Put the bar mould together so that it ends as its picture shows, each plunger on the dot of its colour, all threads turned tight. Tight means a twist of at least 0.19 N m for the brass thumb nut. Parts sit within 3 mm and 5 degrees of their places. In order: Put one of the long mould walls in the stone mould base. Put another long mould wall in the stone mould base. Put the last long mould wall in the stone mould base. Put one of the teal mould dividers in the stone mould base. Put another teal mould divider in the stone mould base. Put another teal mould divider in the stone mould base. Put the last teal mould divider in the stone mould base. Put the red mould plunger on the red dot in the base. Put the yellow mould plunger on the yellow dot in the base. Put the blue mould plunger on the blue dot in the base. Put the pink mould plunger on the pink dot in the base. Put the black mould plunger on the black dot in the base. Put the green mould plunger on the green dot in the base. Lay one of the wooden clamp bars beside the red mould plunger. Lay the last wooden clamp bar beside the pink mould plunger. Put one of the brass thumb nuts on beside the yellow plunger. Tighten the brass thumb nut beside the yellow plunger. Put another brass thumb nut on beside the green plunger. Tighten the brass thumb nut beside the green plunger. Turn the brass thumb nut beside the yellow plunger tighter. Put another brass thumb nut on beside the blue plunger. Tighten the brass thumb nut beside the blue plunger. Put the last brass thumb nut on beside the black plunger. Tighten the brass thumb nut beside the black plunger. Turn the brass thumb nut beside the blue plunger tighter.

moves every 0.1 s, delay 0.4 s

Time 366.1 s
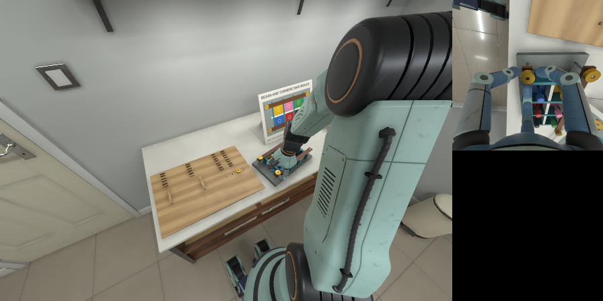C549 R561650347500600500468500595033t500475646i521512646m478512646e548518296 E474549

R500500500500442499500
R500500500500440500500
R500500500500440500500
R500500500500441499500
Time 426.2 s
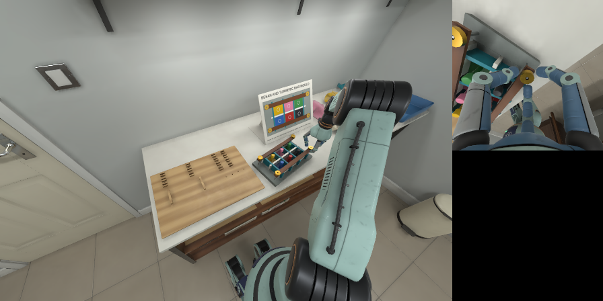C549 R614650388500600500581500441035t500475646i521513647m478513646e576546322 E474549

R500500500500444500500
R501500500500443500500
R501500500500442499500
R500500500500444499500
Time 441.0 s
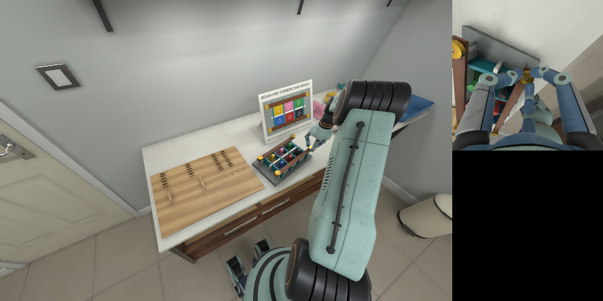C549 R614650388500600500553500415020t500482646i517504646m487513647e577546322 E474549

Rt500497500i503506500m494500500
Rm498499500
Rm499499500
hold
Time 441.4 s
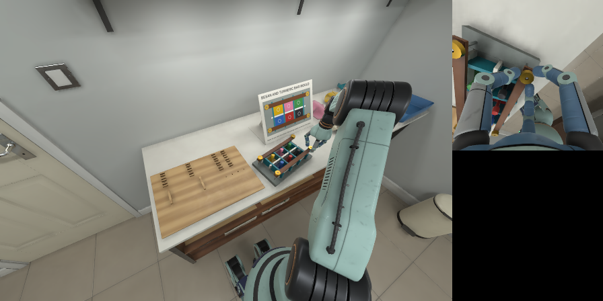C549 R614650388500600500553500415033t500475646i522510646m480514647e577546322 E474549

hold
R500500500500477500500t500501500i499500500m502498499
R500500500500458499500t500504499i494497499m506496498
R500500500500468499500t500501500i498499500m502499500
Rt500504498i495497498m505497498
Rt500498501i502501501m497502501
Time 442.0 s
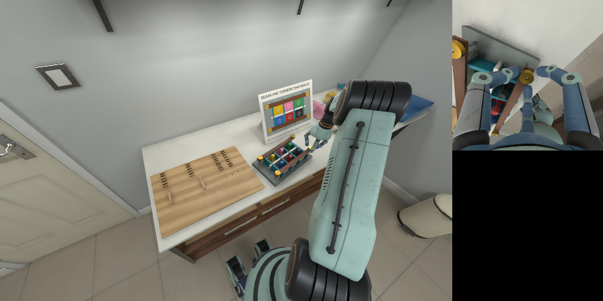C549 R614650388500600500556500417036t500474646i523513646m478513647e577546322 E474549

Rt500498501
hold
hold
Rt500505500i496498500m503498500
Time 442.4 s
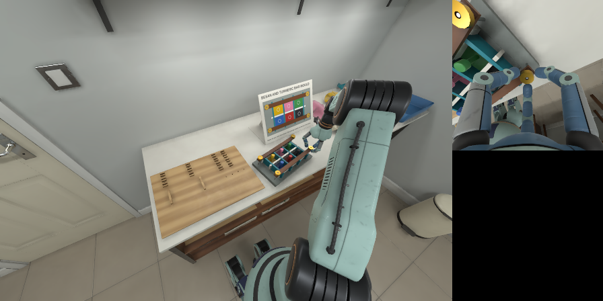C549 R614650388501600500583500444027t500478645i518511645m482510645e576546322 E474549

hold
Rt500505500i496497500m504498500
Rt500501500i496497500m504498500
Rt500499500i496498500m504498500
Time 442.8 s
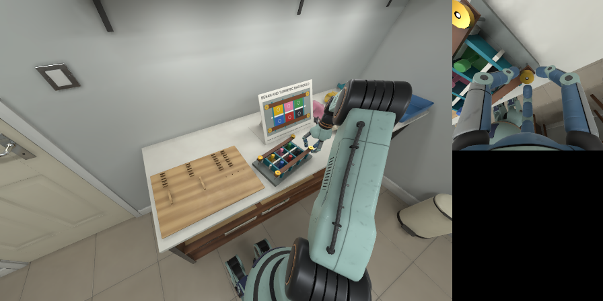C549 R614650388500600500582500443032t500476647i520512647m479512646e576546322 E474549

Ri495498500m504498500
Rt500502500i499499500m501500500
Rt500511496i488494493m511494494
Rt500519491i478488485m521488486
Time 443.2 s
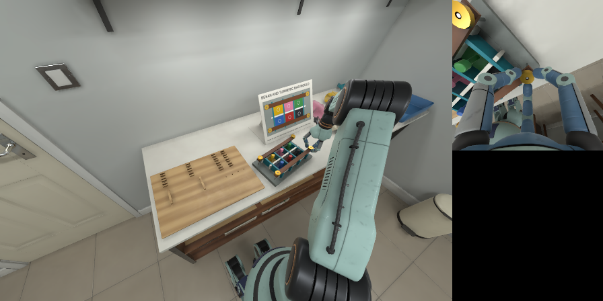C549 R614650388500600500582500443023t500479647i516509647m484510647e576546322 E474549

Rt500524487i471484479m528484480
Ri472485480m527485481
Rt500522488i473485480
R500499500500506500500
R500499500500517500500t500516492i479489487m521489488
R500499500500525500500
R500499500500527500500t500517491i476490485m521486486
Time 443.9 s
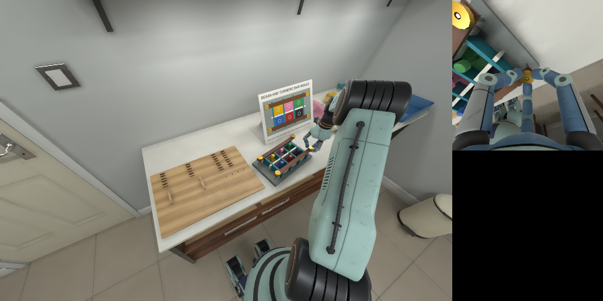C549 R614650388500600500582500443018t500482646i514508646m485508646e576546322 E474549

R500499500500522500500i475491485m521484485
R500499500500511500500t500517491i473493484
Rt500519490i470493482m521480483
Rt500520489i468493481m522478482
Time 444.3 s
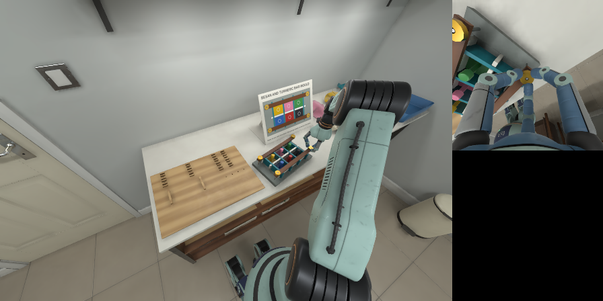C549 R614650388500600500564500423018t500482646i515505646m487511646e576546322 E474549

Ri468494480m522478481
Ri468495481m522477481
hold
Ri468496481m521476481
